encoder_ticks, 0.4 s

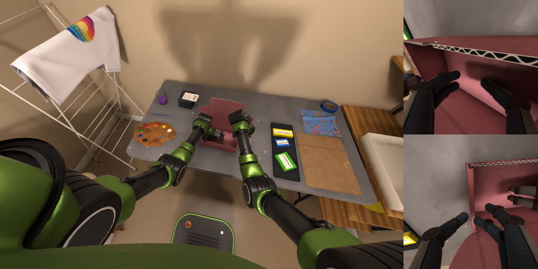R joints -17 26 71 -38 -96 -69, 657 -115 861, 26 7 -96, 4 100 8, 19, tips 0 -13 146, 12 35 153, -12 12 147. L joints -12 28 56 -4 -69 -81, 660 19 794, 14 -64 -76, 21 77 -60, 37, tips 0 27 145, 12 -27 146, -12 -28 146. Torso joints 655. Base. Camera 101 15 1649, 54 12 -83, 21 -98 0
1852,2347,2854,1614,957,1263,19,0,-13,146,12,35,153,-12,12,147,1910,2364,2682,2008,1258,1123,37,0,27,145,12,-27,146,-12,-28,146,655,0,0,2048

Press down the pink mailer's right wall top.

1851,2346,2872,1611,945,1255,8,0,-13,146,12,13,147,-12,12,147,1910,2369,2655,2013,1276,1122,56,0,46,147,12,-27,146,-12,-28,146,656,0,0,2048
